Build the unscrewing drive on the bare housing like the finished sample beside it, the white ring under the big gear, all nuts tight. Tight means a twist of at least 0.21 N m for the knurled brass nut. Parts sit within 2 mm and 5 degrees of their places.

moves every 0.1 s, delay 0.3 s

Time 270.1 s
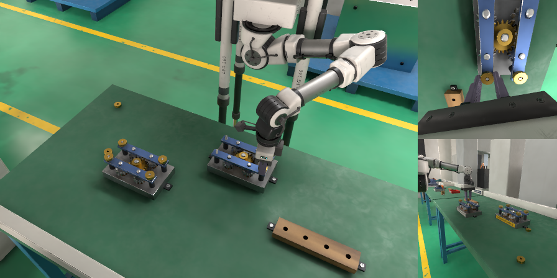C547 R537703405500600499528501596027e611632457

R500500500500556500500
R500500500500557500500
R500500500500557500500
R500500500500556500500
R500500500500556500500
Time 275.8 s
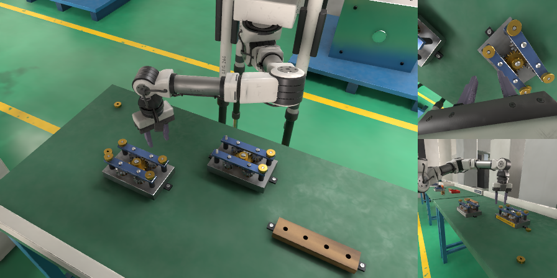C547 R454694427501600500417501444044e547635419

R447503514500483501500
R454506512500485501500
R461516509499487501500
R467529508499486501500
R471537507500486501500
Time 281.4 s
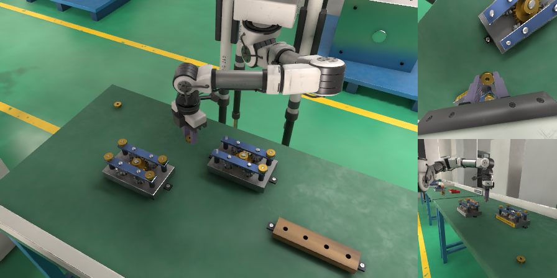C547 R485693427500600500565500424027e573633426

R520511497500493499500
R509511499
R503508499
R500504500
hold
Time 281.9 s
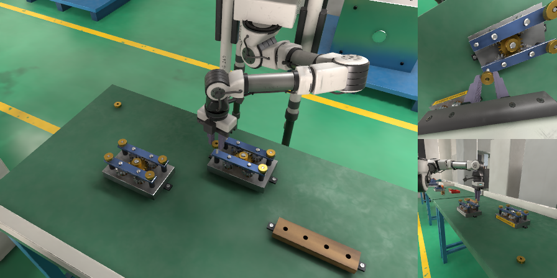C547 R502696423500600500580500440027e592637435

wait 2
R499501500
R499502500
R499504500
R500506500
R500506500
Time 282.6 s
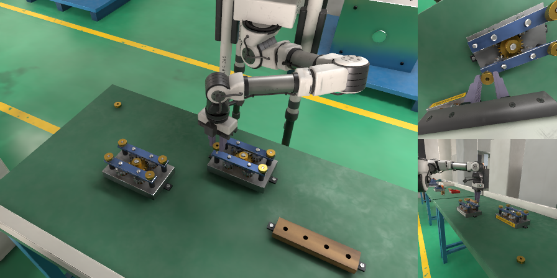C547 R503698423500600500580500440027e593638435

R500506500
R499505500
R500505500
R500503500
hold
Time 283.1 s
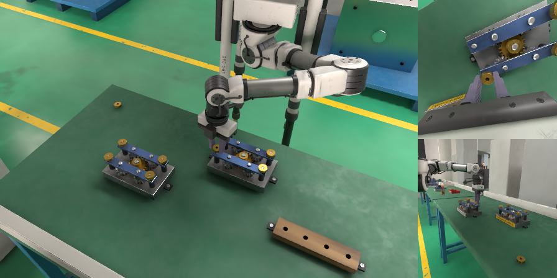C547 R502700423500600500580499440027e592639435

hold
R499501500500521501500
R499501500500542501500
R499501500500554500500
R499501500500555500500
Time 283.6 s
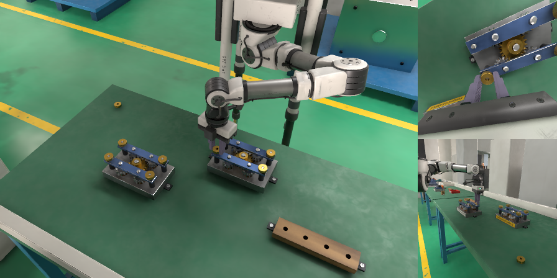C547 R503702423500600500580500440027e592639435

R499501500500555500500
R499501500500555501500
R499501500501555500500
R499501500501555500500e499517496
R499500500500555500500
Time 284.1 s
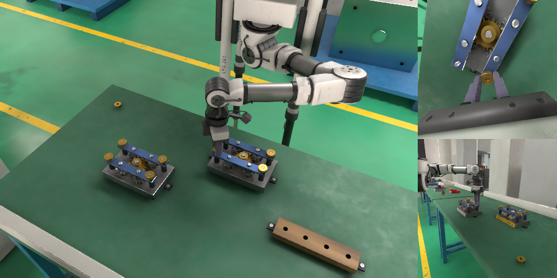C547 R503702423500600499518499402027e593646433

R499500500501555500500
R499500500501555500500
R499500500501555500500
R499500500500555500500
R499500500500555500500e501501500
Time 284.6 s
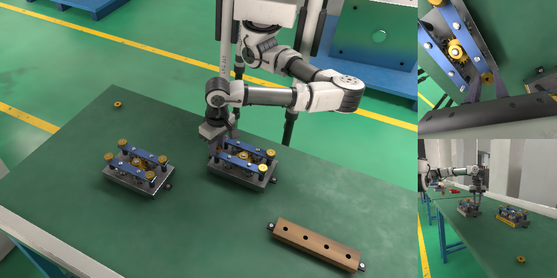C547 R503702423500600499424500435027e593653432

R499500500500555500500e501494501
R499500500500555500500
R499500500500555500500
R500500500500555500500
R500500500500555500500
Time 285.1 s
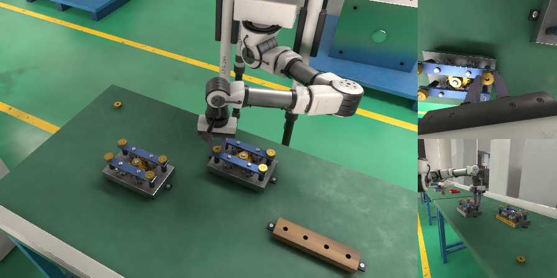C547 R503702423500600500401500514027e592655431

R500500500500551500510
R499500500500533500507
R499500500500514500500
hold
R500500500
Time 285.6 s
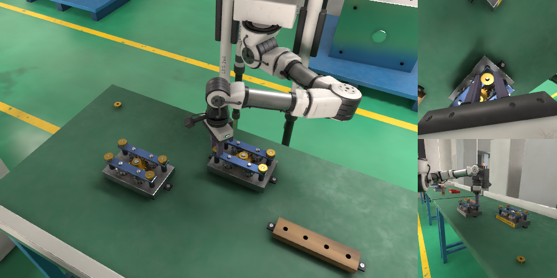C547 R502702423500600500462500592027e592659431

hold
R500500500500498500500
R500500500500492500500
R500501500500483500500
R501501500500467500500
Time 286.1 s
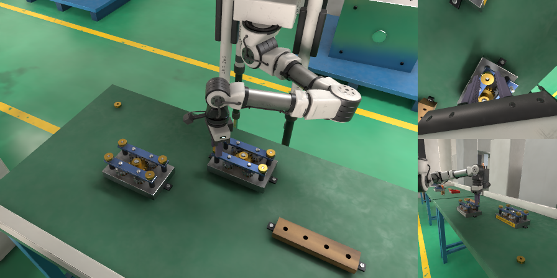C547 R502702423500600500474500596034e592660431

R500500500500453500500
R500500500500445500500
R500500500500444500500
R501500500500444500500
R500500500500444500500
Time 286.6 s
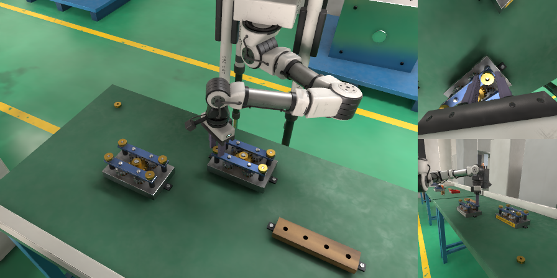C547 R502702423500600500436500577034e592657431

R500500500500444500500
R500500500500443500500
R500500500500443500500
R500500500500444500500
R500500500500444500500
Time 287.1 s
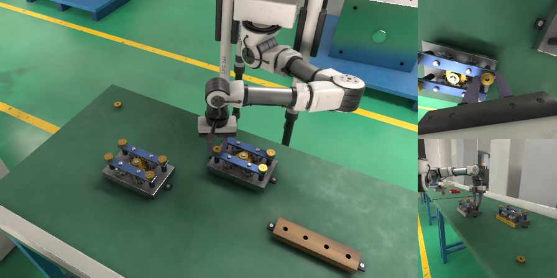C547 R502702423500600499401500490034e593651432

R500500500500444501500
R500499500500444501500
R500499500500444500500e500488503
R500500500500443500500
R500501500500443500500
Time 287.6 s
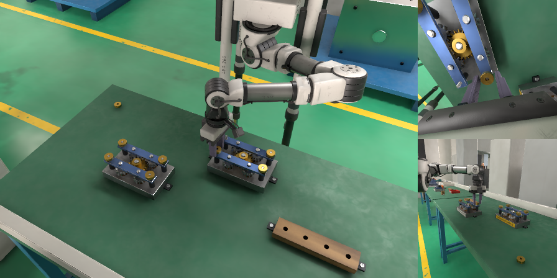C547 R502702423500600500445500416034e593643434

R500500500500444500500
R500499500500444500500
R500500500500444500500e499493502
R500500500500444500500e500501500
R500500500500444500500
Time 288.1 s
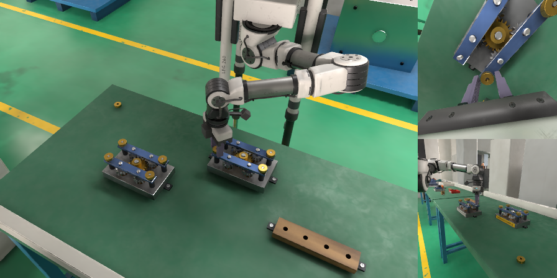C547 R502702423500600500548500412034e592636436

R500500500500444500500e500498501
R500500500500443500500e501503499
R500500500500443500500
R500500500500444500500e500503499
R500500500500444499500e501502499
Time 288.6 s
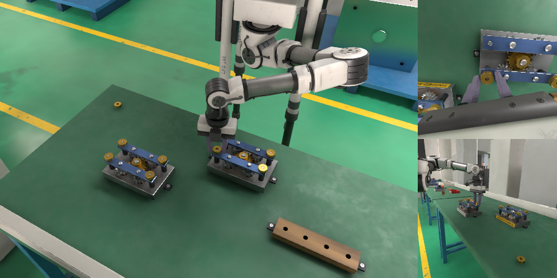C547 R502702423500600500600500491034e592633437

R500500500500444500500
R500500500500447500500
R500500501500466500500
R500500500500486500500
hold
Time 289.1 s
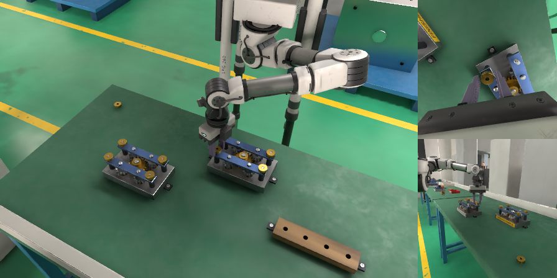C547 R502702423500600500562500578034e592633437

R500500500500500500486
hold
R500500500
hold
hold
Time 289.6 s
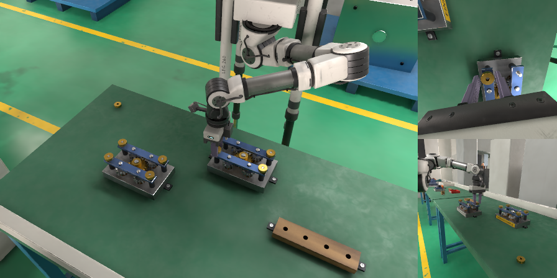C547 R502702423500600500536500593034e591629438

hold
R500500500500522500490e501512496
R500500500500545500500
R500500500500557500500
R500500500500557500500
R500500500500557500500
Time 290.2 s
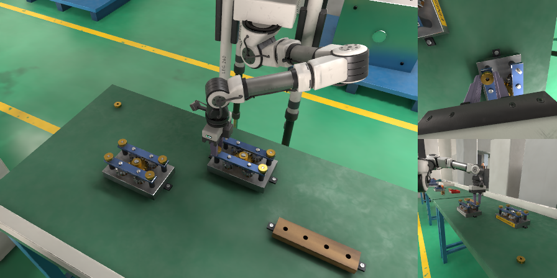C547 R502702423500600500544500590027e592631437

R500500500500557500500
R500500499500557500500
R500500499500558500500e501519495
R500500499500558500500
R500500500500557500500
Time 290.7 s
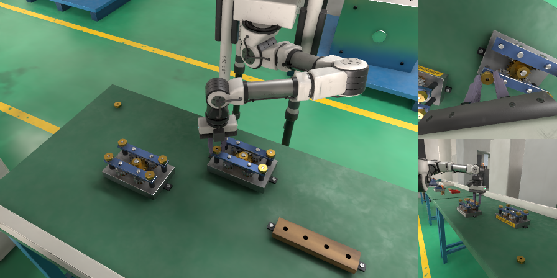C547 R502702423500600500600500502027e593640435

R500500500500557500500
R499500500500557500500
R499500500500558500500
R499500500500558500500
R500500500500558500500e498516497
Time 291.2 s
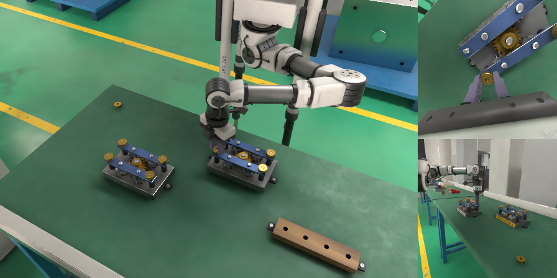C547 R503702423500600500555500417027e593648433

R499499500500557500500
R499499500500557500500
R499499500500557500500
R499499500500558500500e501494501
R499499500500558500500
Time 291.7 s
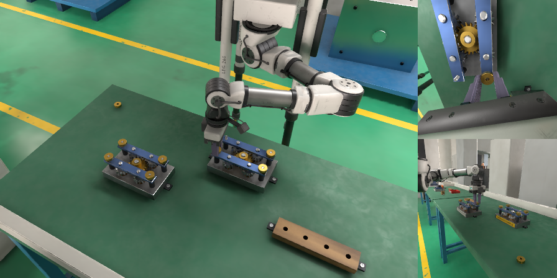C547 R503702423500600500469500405027e592655431

R500499500500557500500
R500499500501557500500
R500499500500558500500e498503499
R500499500500558500500e499490501
R500499500500557500500
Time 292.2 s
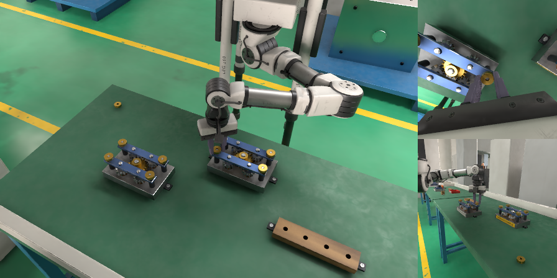C547 R503702423500600499401500485027e592656431

R500499500500557500500
R500499500500557500500
R500499500500554500510
R500499500500535500507
R500499500500515500500
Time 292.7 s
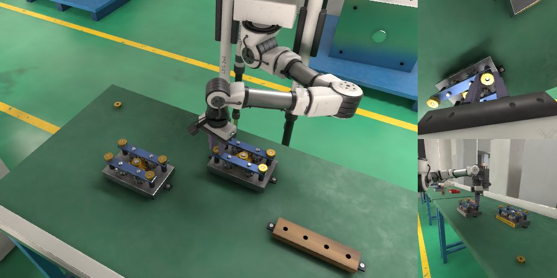C547 R502702423500600500434500575027e592657431

hold
hold
hold
R500500500500498500500
R500501500500492500500
